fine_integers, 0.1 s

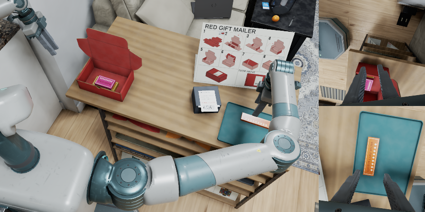R 597 -654 984, 0 1 -100, -99 14 1, 59. L 664 298 1041, -4 -34 -94, 97 20 -12, 29. Base. Camera -106 -340 2003, 51 9 -85, 21 -98 3
59697,-65413,98394,-20558,23720,167,5905,66411,29770,104116,18291,22871,-4416,2876,0,0,0

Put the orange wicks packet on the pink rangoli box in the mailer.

59712,-68572,93137,-20595,23762,-62,5905,66426,29767,104131,18295,22871,-4425,2876,-16,0,-2
